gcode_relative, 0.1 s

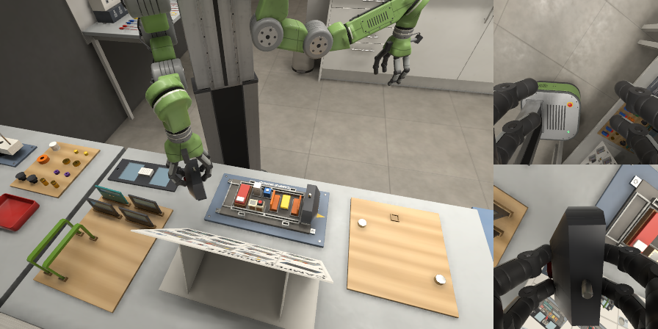R 424 -184 194, 1 -1 -100, -6 100 -1, 37, tips 19 -26 146, 18 27 146, -18 26 146, -18 -26 146. L 150 590 200, 0 0 -100, 100 5 0, 69, tips 18 43 147, 18 -42 146, -18 -42 147, -18 42 146. Base. Camera 943 -117 776, -66 11 -74, 24 97 -6

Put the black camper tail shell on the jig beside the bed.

T1 G91 G1 X-4.6 Y15.8 Z-1.7 A0.0 B0.0 C-6.0 S21.7
T2 G91 G1 X0.0 Y0.0 Z0.0 A0.0 B0.0 C0.0 S69.5
